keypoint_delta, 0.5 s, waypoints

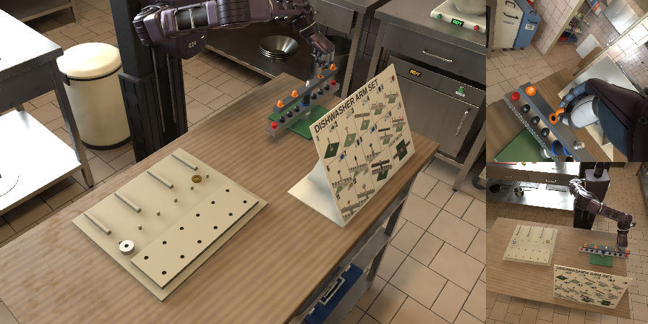R 277 734 1273, 3 100 -2, 88 -4 -48, 4, tips 13 31 104, 21 49 105, 5 45 105, -9 36 47, -18 35 43. Base. Camera 913, 1 68 73, 100 -1 0

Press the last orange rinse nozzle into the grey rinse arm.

R500512501506499498498499502t502512496i497489496m500497499r500500500l501499501 B500500500
